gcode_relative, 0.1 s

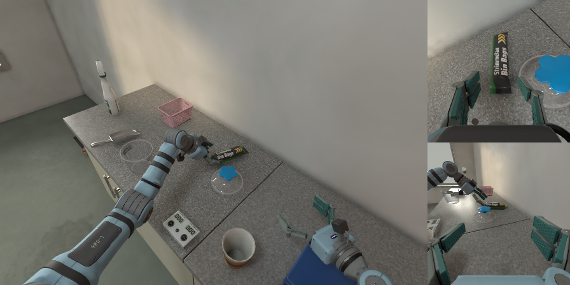R 606 27 159, 37 90 -21, 93 -37 4, 120. L 649 409 70, 67 -6 -74, -34 -91 -23, 75. Camera 192 -27 707, 54 51 -67, 70 -71 3

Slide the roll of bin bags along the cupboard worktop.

T2 G91 G1 X7.4 Y-0.9 Z-9.6 A0.0 B0.0 C0.0 S59.7
